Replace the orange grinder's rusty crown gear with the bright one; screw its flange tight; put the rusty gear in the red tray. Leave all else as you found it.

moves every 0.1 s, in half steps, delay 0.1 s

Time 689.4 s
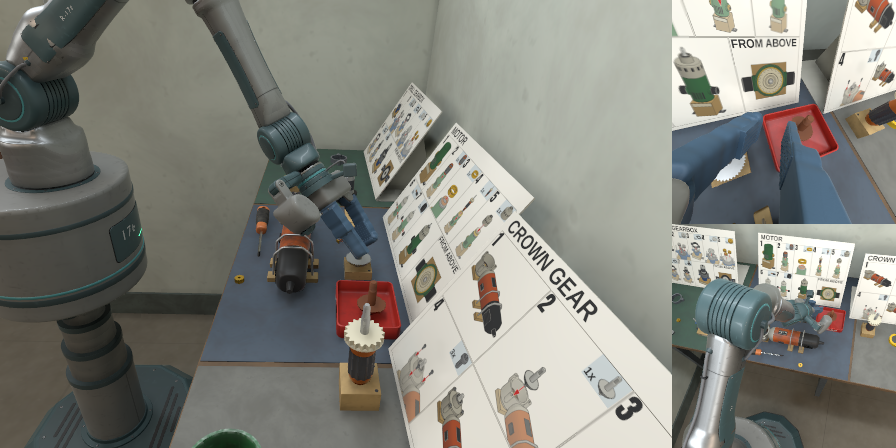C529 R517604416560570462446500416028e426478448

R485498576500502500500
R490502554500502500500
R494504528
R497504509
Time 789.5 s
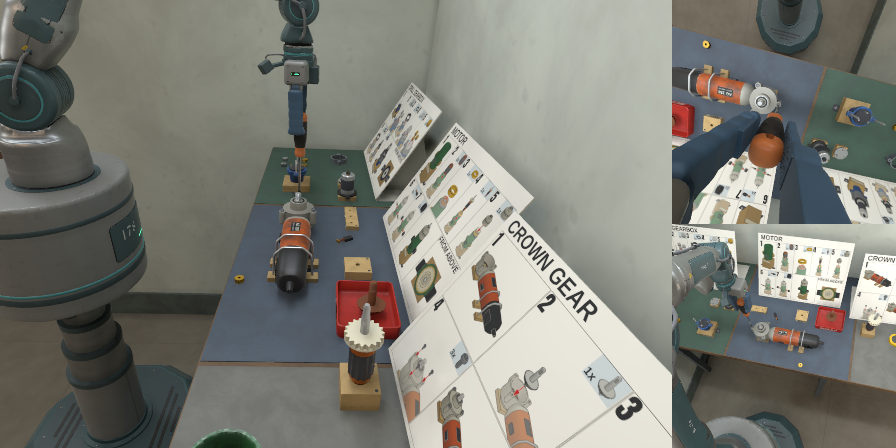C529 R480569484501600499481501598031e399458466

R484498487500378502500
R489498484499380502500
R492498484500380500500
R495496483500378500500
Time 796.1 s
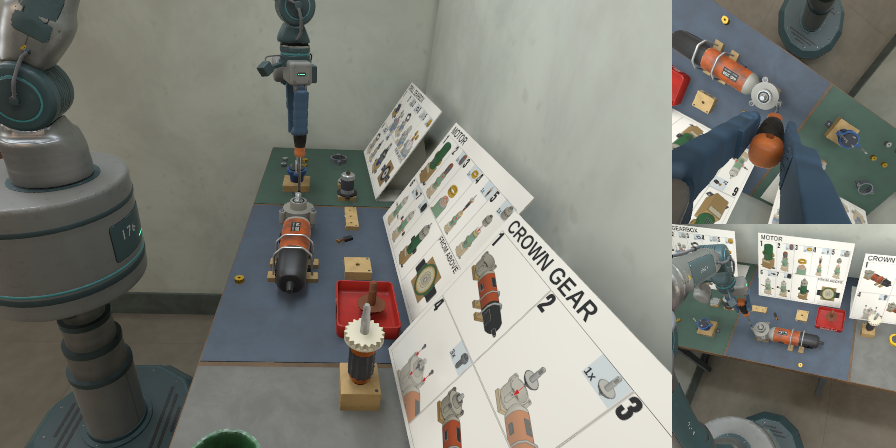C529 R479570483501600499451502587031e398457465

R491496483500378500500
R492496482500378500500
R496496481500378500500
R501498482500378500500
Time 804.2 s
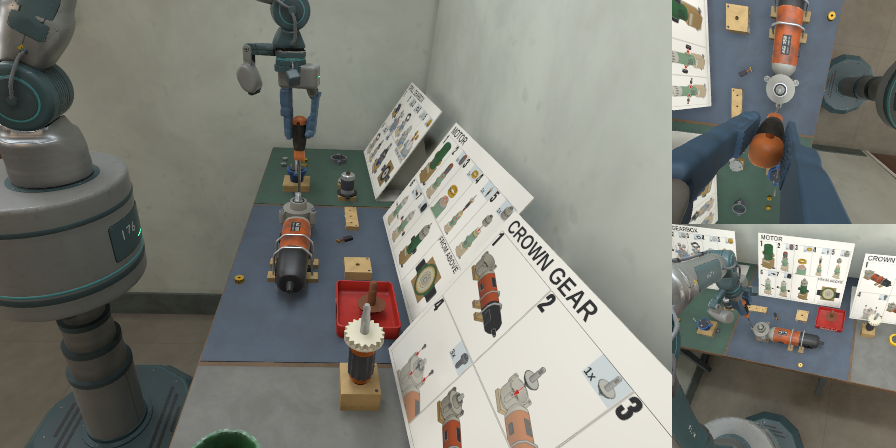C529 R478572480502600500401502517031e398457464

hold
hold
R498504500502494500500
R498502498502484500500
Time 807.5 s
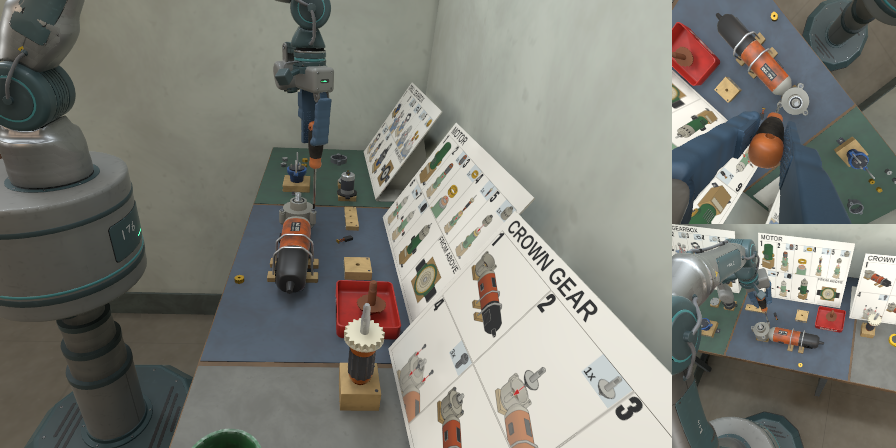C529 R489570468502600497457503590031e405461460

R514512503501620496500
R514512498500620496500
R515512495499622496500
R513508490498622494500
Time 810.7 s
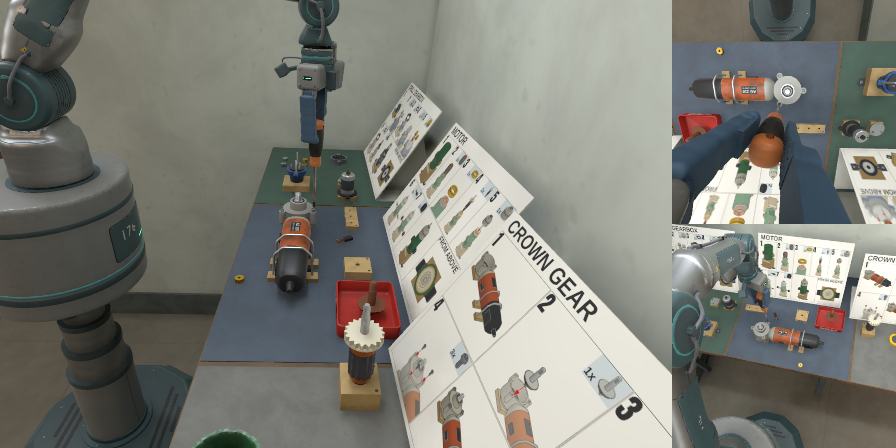C529 R490569469501600497505503600031e405461461

R485498489500378502500
R487498486500378500500
R490496485500378500500
R493496483500378500500
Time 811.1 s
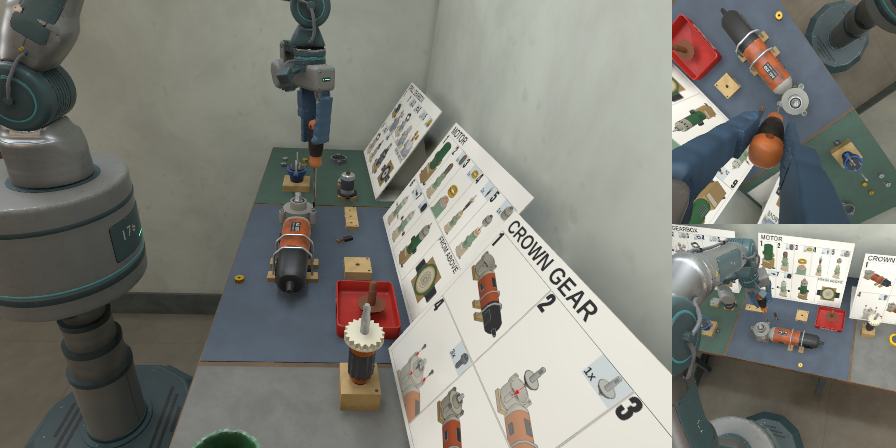C529 R488569467502600499434503575031e403460460

R497496482498378501500
R501498482500378500500
R503498485500386500500
R502498490500428500500
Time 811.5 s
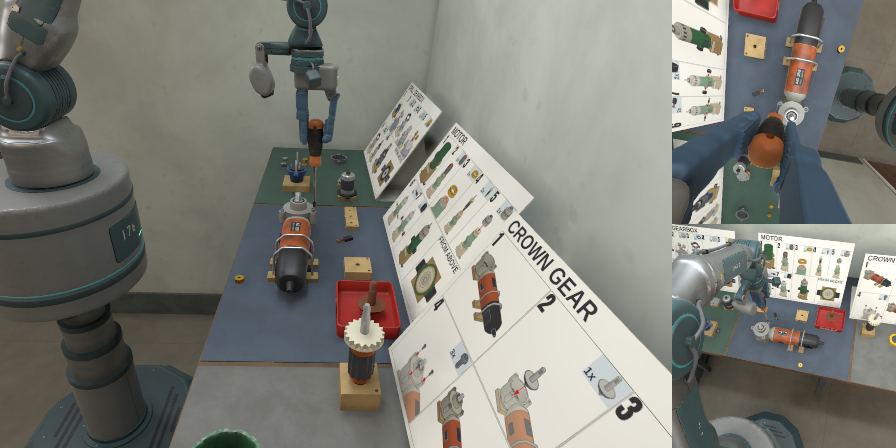C529 R488569463502600501400502497031e403459458

R499496496498472500500
hold
hold
hold
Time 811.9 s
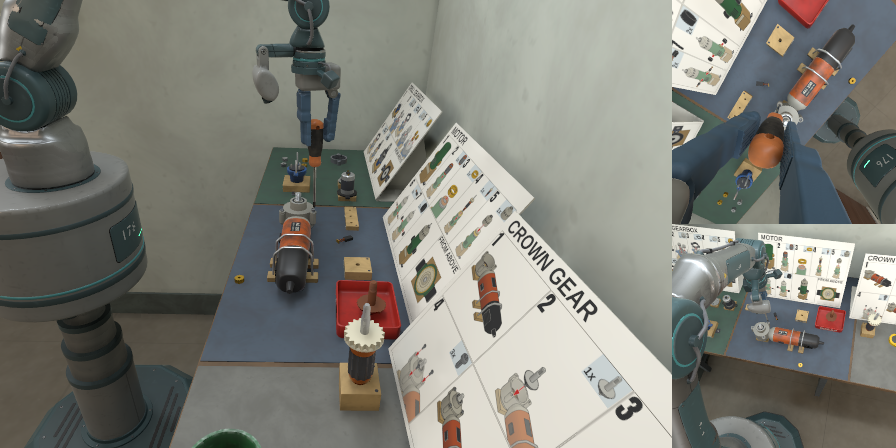C529 R488569462502600501406502466031e403460457

R498498499502498501500
R497500501502502501500
R497504503502508501500
R496508505500510500500
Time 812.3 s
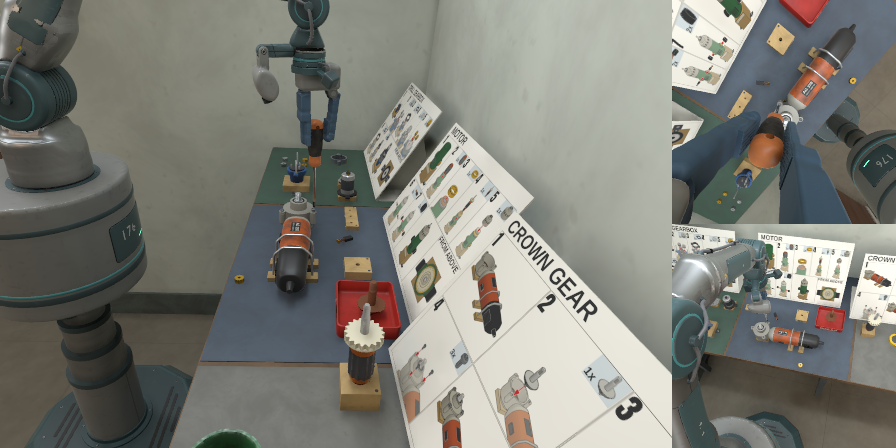C529 R488569462502600501406502467031e403460457

R497510503
R496510505500526500500
R495508509503572499500
R494508515500606498500
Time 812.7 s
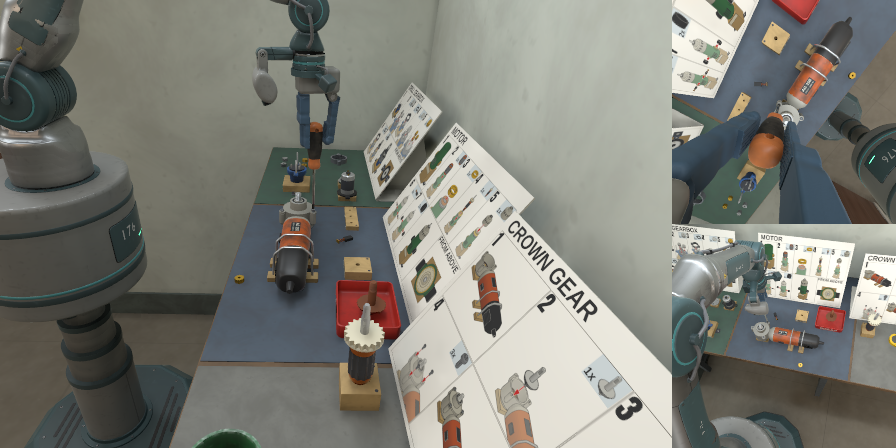C529 R488571463501600501403501476031e404460458

R498508518500620498500
R502508518502622498500
R505508515503622497500
R507508515502620496500
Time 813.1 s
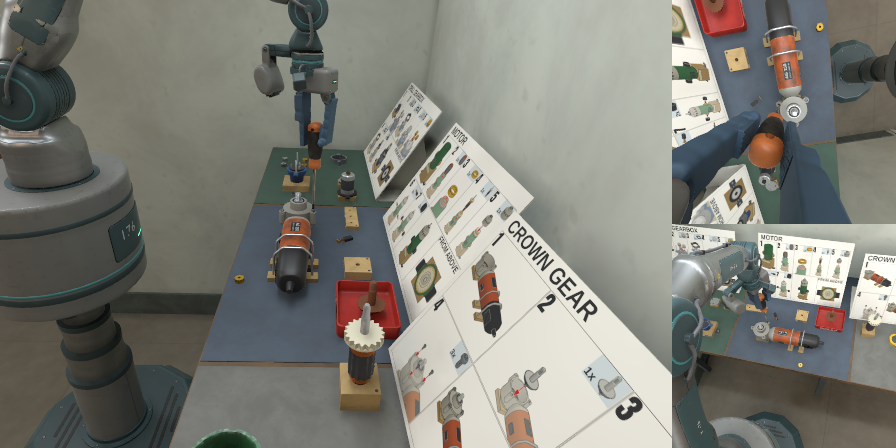C529 R487571466502600498415502553031e404460460

R510508513501620496500
R512508510501622496500
R515508506501622496500
R516508502501622496500
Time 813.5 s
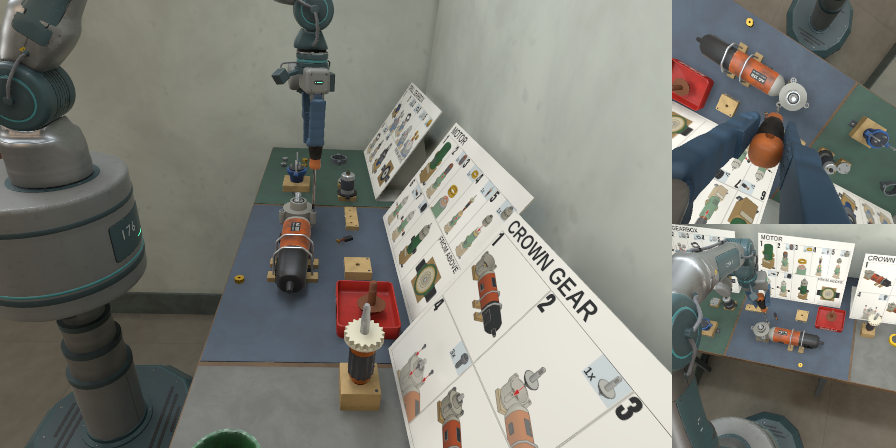C529 R490571469501600497496503600031e407462461

R516508499502622494500
R515508494500622494500
R513508491500622496500
R511508488499622496500
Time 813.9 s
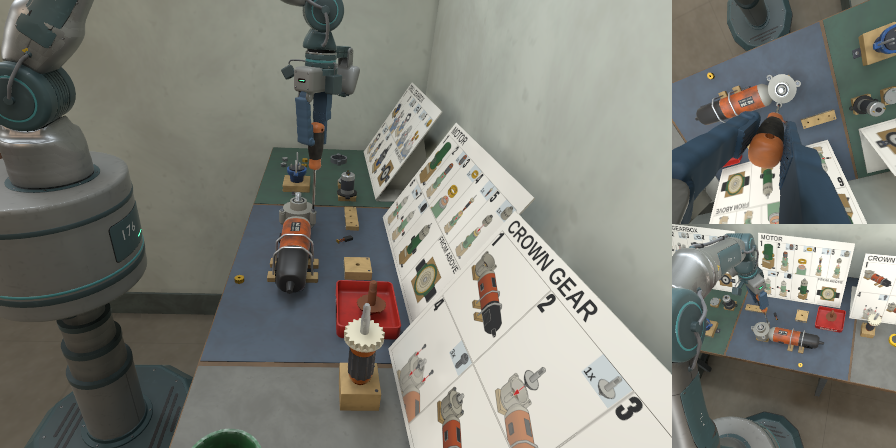C529 R493571469499600496566503575031e409464461

R508508486499622494500
R505508485500622496500
R502508482499622496500
R498508482498622498500
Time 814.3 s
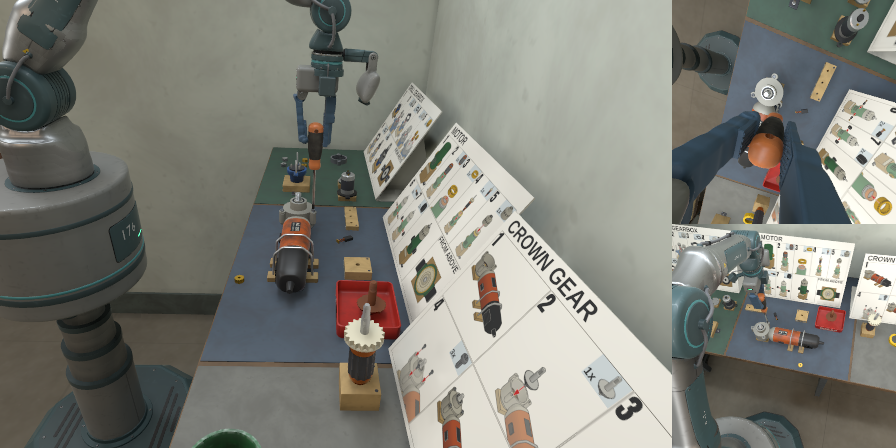C529 R495571466497600498599502488031e412466460

R494508483500622498500
R490508485499622498500
R487508487499622498500
R488502493498596499500
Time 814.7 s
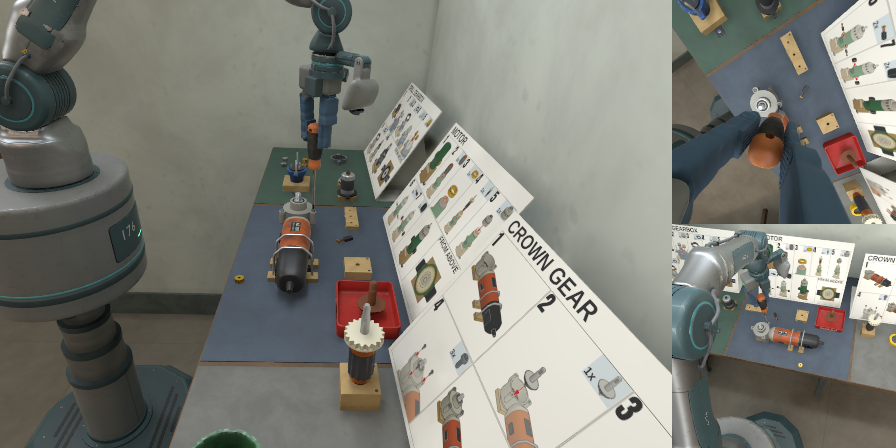C529 R495571463497600500564502423031e411465458

R493492496500550500500
R496486501
hold
R499492502501474498500
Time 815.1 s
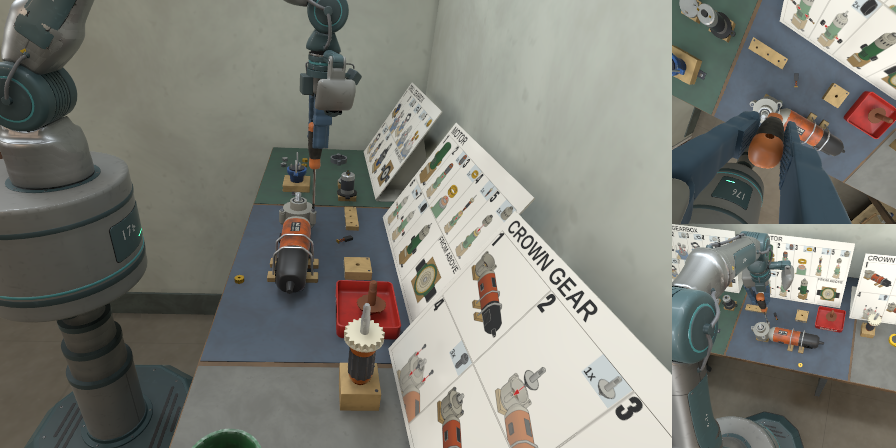C529 R494570462497600501525502403031e410464457

R505496505501428498500
R509496511500392500500
R506498514500380500500
R502498517500380500500
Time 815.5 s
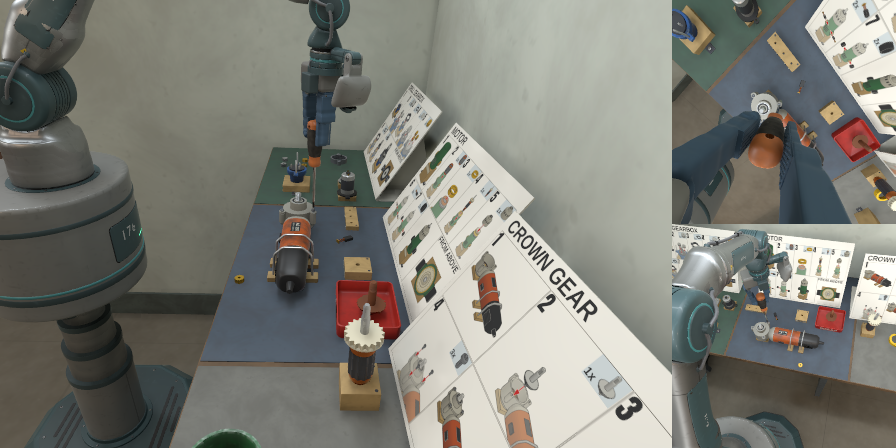C529 R495569463497600499572501431031e411465459

R498496517502380499500
R495496518502378499500
R493498514502378501500
R488498514500378502500
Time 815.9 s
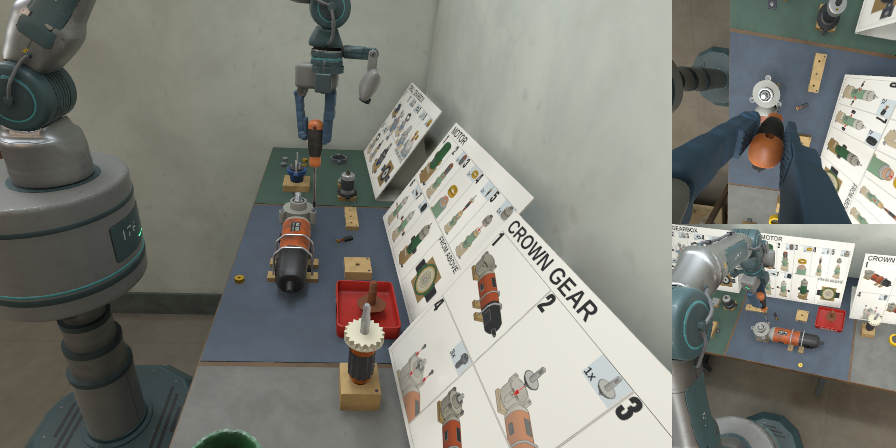C529 R495569467499600498599501510031e410464460

R485498511500378502500
R482496510502378501500
R484496505502380501500
R482498500501380502500
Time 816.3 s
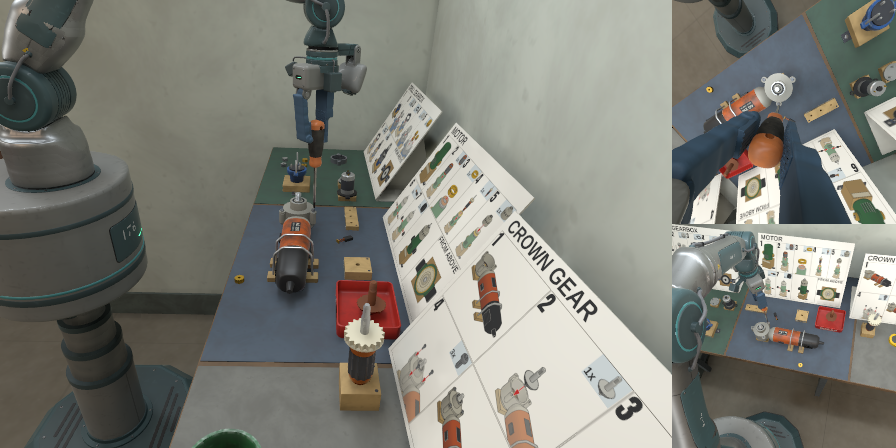C529 R493569469501600497556502583031e407462461

R481498499501378502500
R482496495501378502500
R484496491500378500500
R484498487500378500500
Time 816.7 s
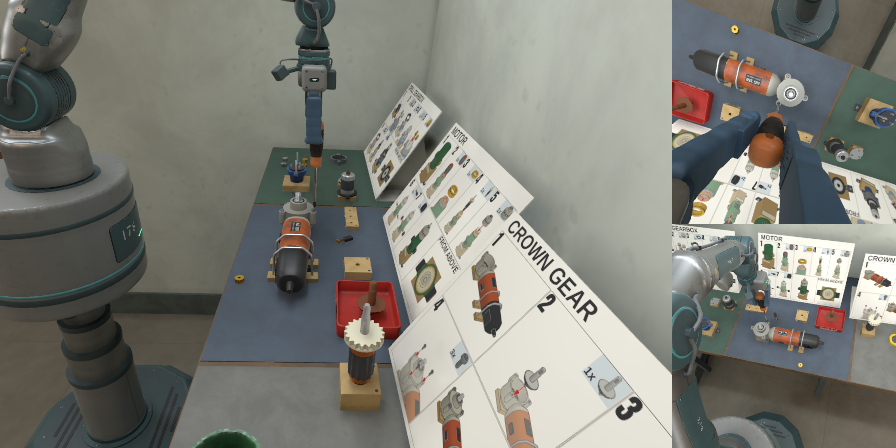C529 R489569469502600498472502596031e404460460

R488496487500378500500
R491496484499378502500
R495498483499378501500
R499498482500378500500
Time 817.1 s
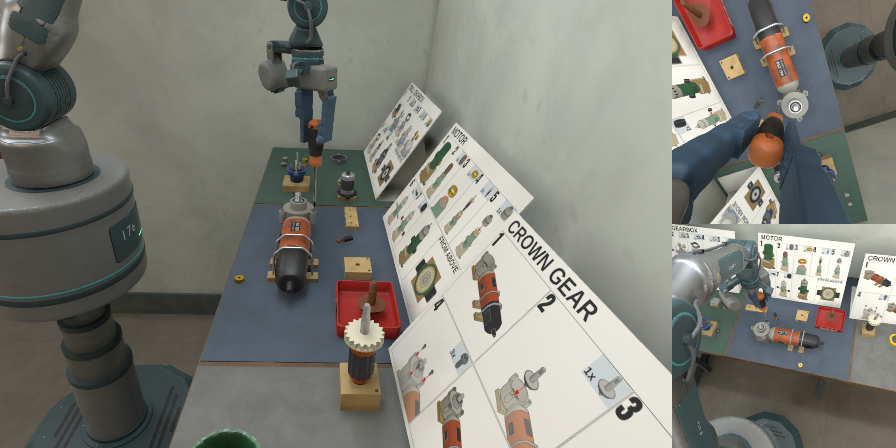C529 R487569466502600500409502540031e403459459

R501498483500378500500
R503496488500404500500
R501498494498450500500
hold
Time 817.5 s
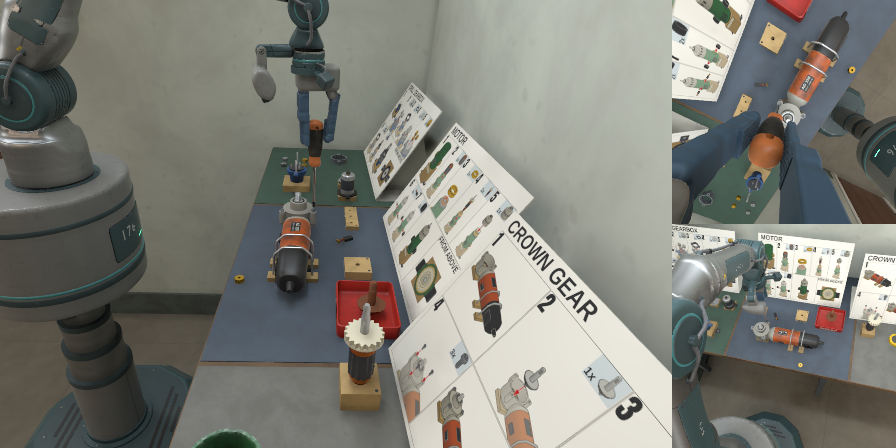C529 R488569463501600502405502467031e404460458

hold
hold
R498496499502500501500
hold
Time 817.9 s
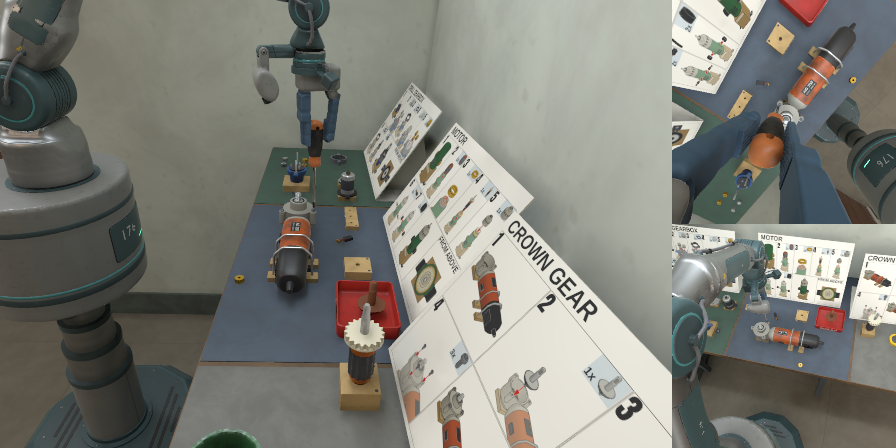C529 R488569463502600501406502466031e403460458

R498500499500504500500
R496504501501510498500
R496508501
R496508501500510500500
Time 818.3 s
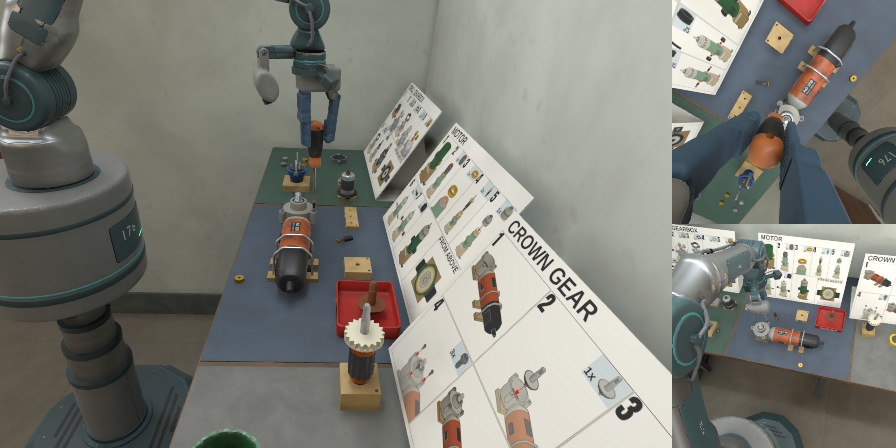C529 R488570463502600502405502469031e403460457

R496510505500548500500
R494512513500592500500
R495512515500616500500
R498512518500622500500
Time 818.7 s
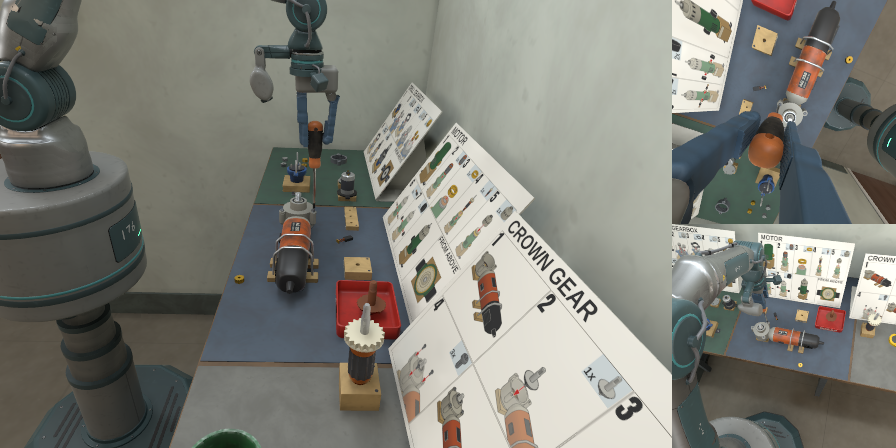C529 R487570464503600500401503512031e403460459

R502512516500622500500
R505512515502622499500
R507512512503622498500
R510512510503622497500
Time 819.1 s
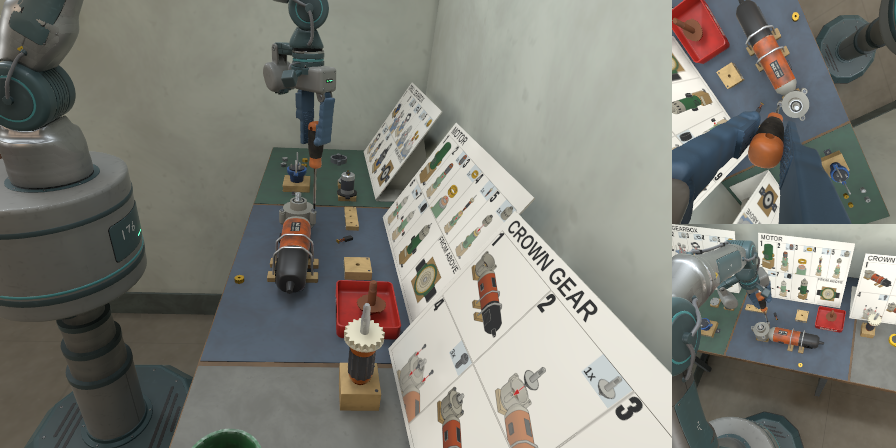C529 R488570468502600497445503584031e404461461

R512512508502620496500
R513512505503620497500
R514512501502622496500
R516512497501622496500
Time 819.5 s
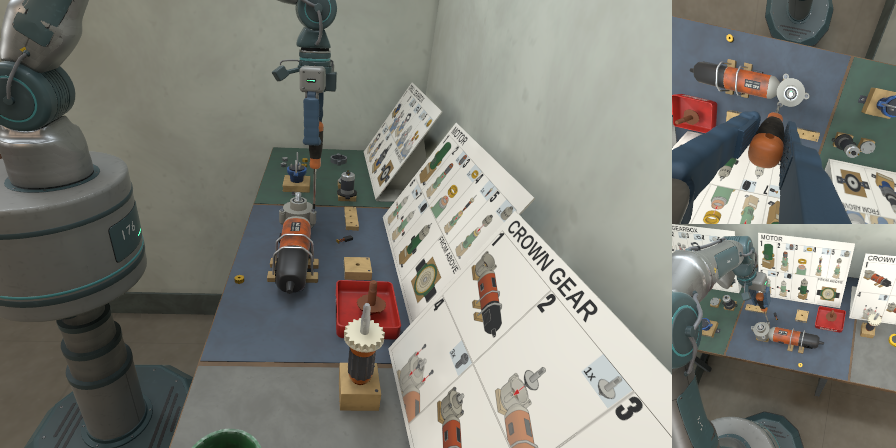C529 R491570469501600496528504596031e408463462

R515512494503622497500
R513512491501622494500
R509512487500622494500
R506512485500622496500
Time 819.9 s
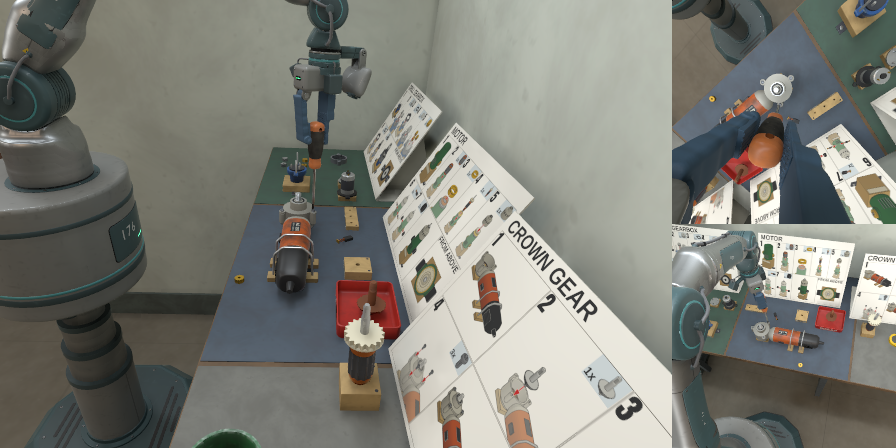C529 R494570468497600496591504541031e411465461

R503512484499622496500
R502512484498622496500
R496512484499622494500
R492512484499622496500
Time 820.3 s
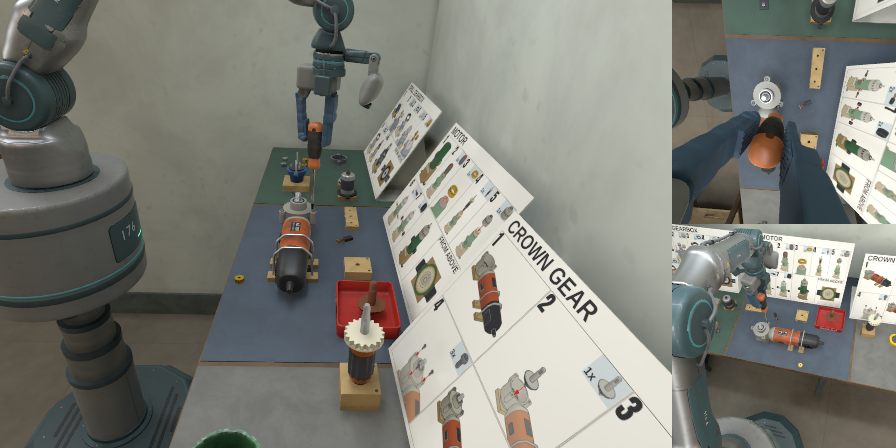C529 R495570464496600499590503457031e412466459

R489512486498622497500
R489510489497614497500
R490500493498574496500
R494492498499530497500
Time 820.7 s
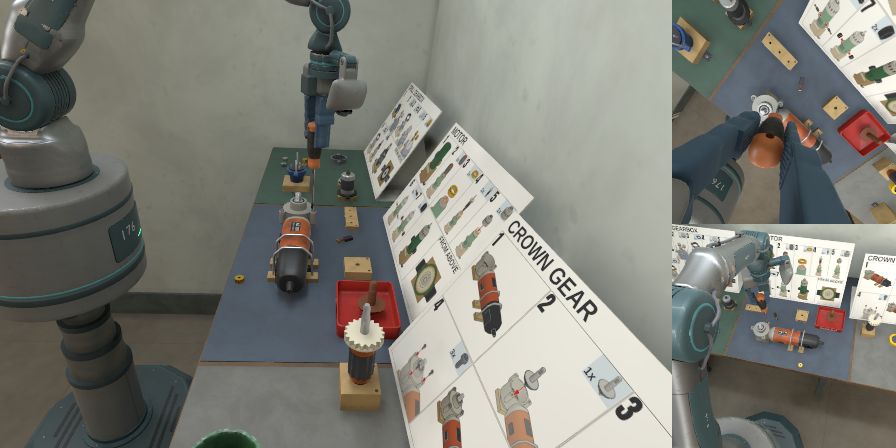C529 R494570462497600501538502407031e411465457

R498490499
R498490501500492500500
R501494504500452500500
R506496508500408500500
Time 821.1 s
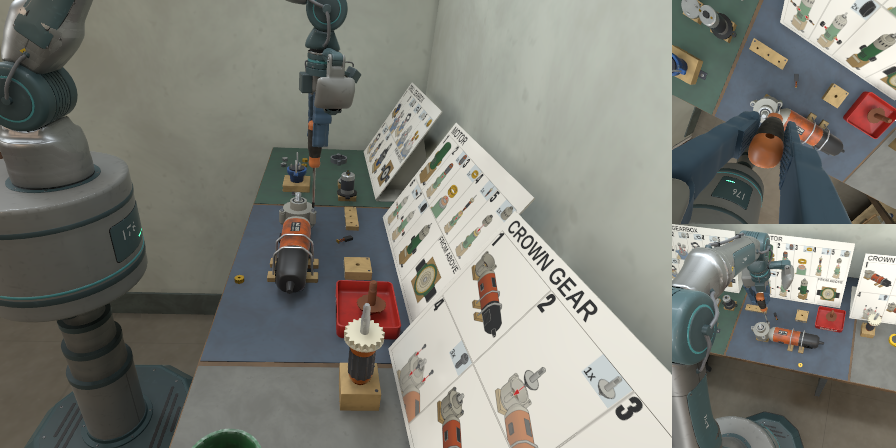C529 R494569462498600501527502404031e409464457

R507498514500384500500
R506498516502378501500
R500498517501378501500
R498496515502380499500
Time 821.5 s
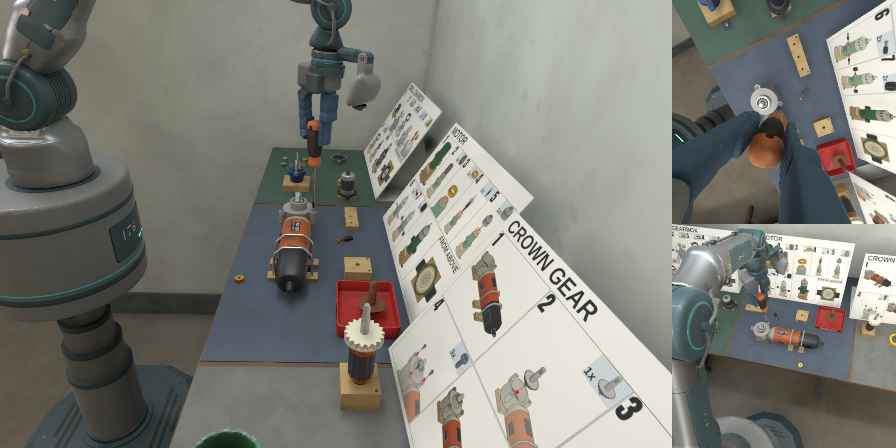C529 R495569465497600499591502458031e411465459

R493496515502380499500
R490496515502378500500
R487498513500378502500
R486498510501378503500
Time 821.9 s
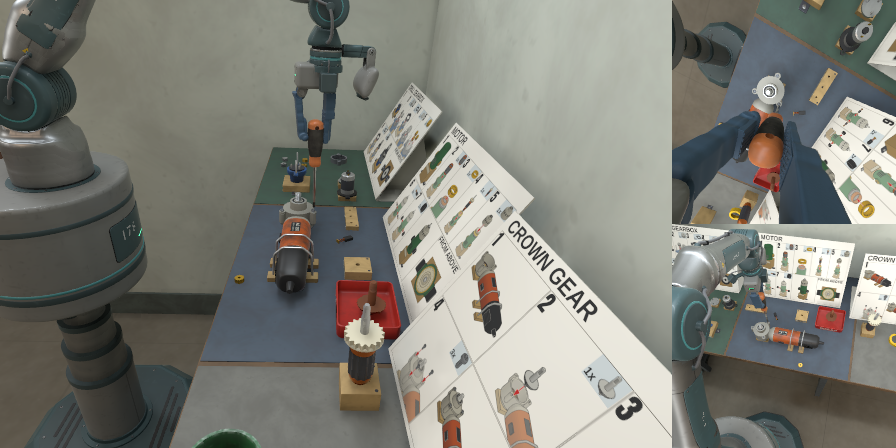C529 R495569467499600497595502532031e409464461

R484498507502378501500
R480498503501378501500
R480496499501380502500
R481496497501380502500
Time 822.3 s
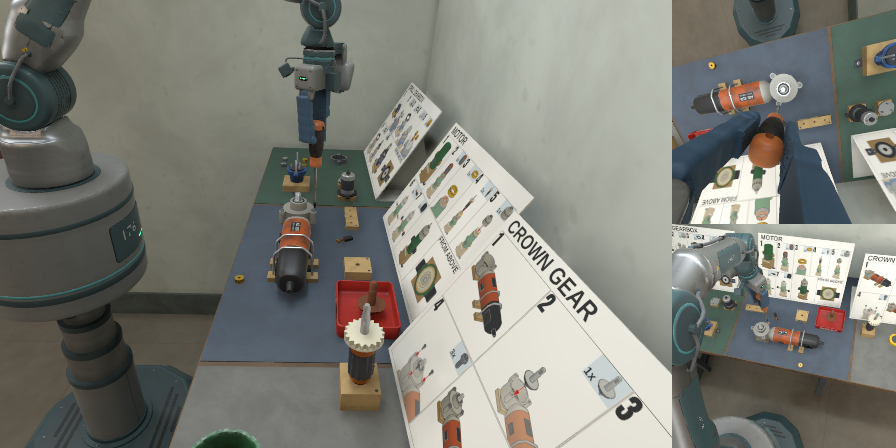C529 R491569469501600497526502597031e406461461

R485496492500378500500
R485498489500378500500
R485498485499378502500
R488498484499378502500
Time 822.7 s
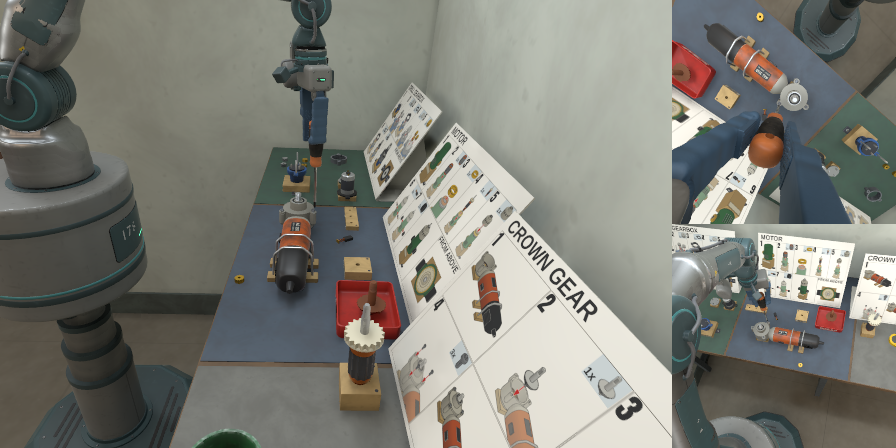C529 R488569468503600499443502582031e403460460

R493496483499378502500
R498496484500378500500
R502498484500378500500
R503498485500386500500
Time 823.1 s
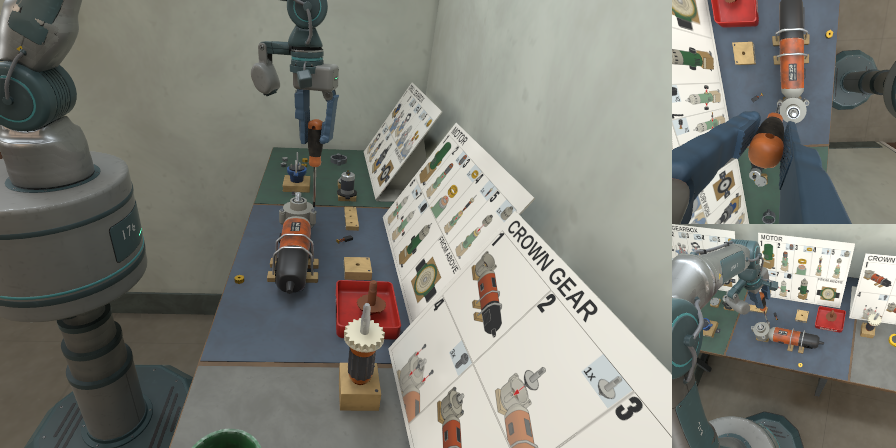C529 R488569464502600501400502509031e403459458

R502496490500426500500
R499496496
hold
R496498501500498500500
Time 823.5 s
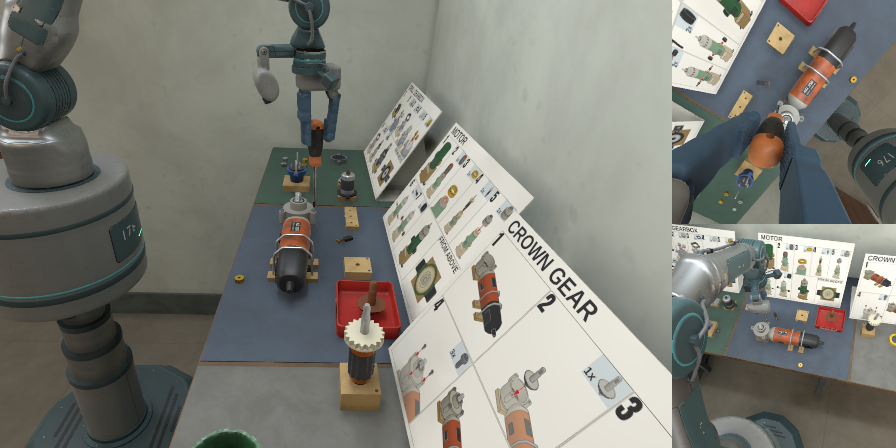C529 R488569463502600501406502466031e403460457

hold
hold
R498502499500506500500
R499506497498510499500
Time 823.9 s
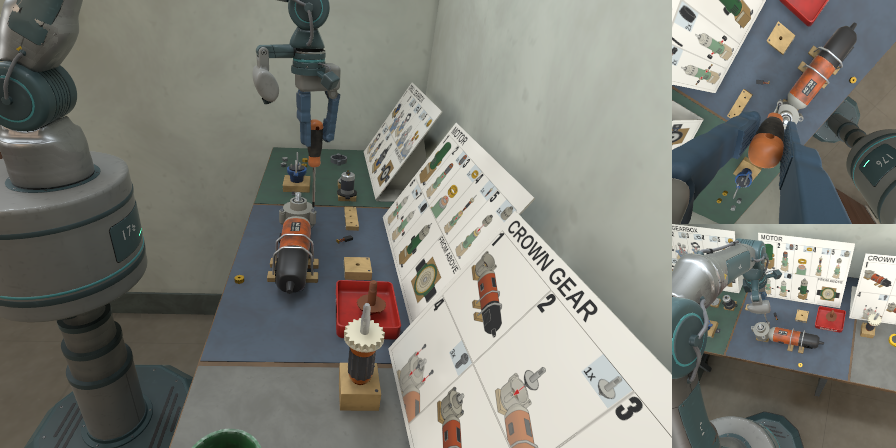C529 R488569463502600501406502465031e403460457

R499510497498508499500
R497510501501512498500
R496508507501548498500
R494508513501592498500
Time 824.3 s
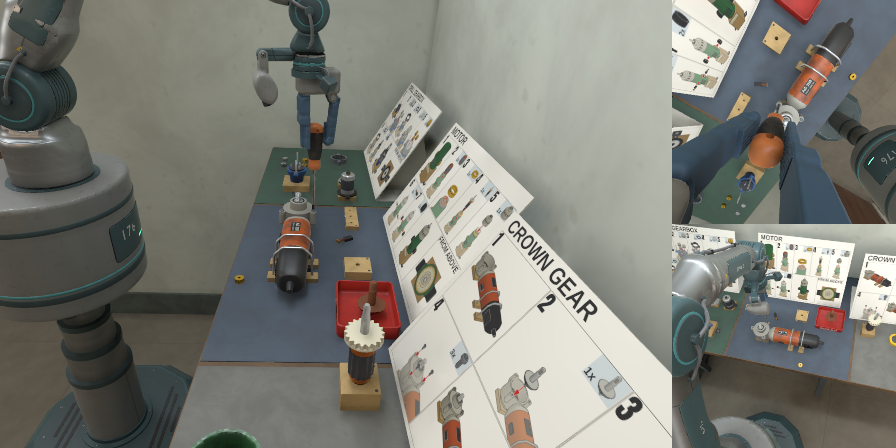C529 R488571462501600501404502472031e404460457

R497508516500616498500
R500508518500622498500
R504508518500622498500
R507508514500622496500
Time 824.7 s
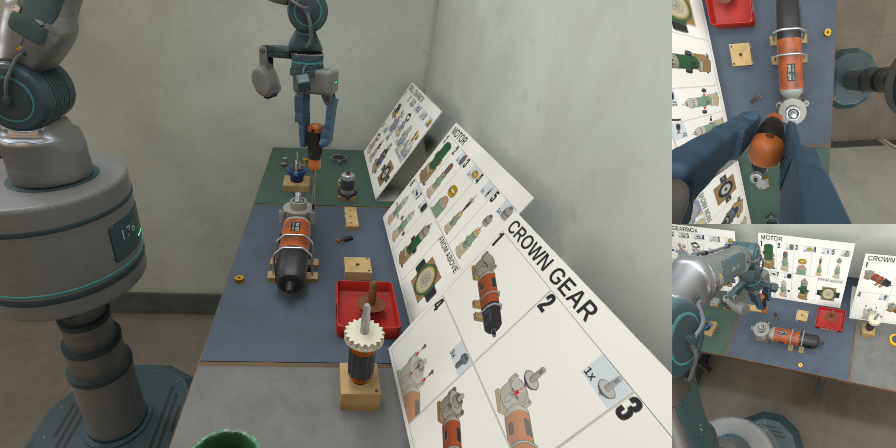C529 R487571466501600499415502553031e404461460

R509508511501620494500
R512508510499620494500
R514508507500622496500
R516508502500622494500
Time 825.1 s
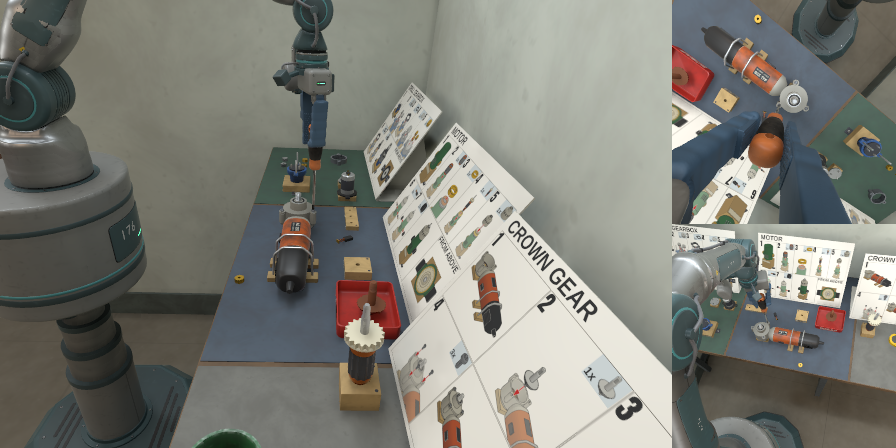C529 R489571468501600497474503597031e406462461

R516508499500622494500
R515508495499622494500
R516508491498622496500
R514508488499622496500
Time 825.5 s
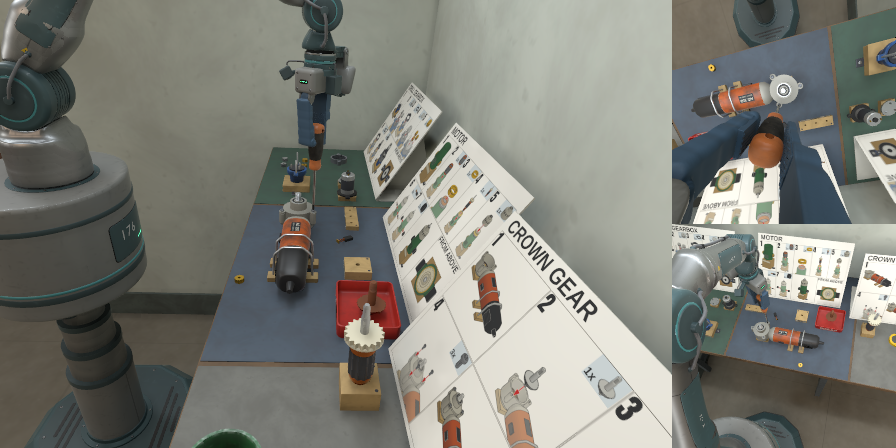C529 R493571469499600497557503582031e409464461

R511508485498622496500
R506508485498622496500
R503508484497622497500
R500508482496622496500
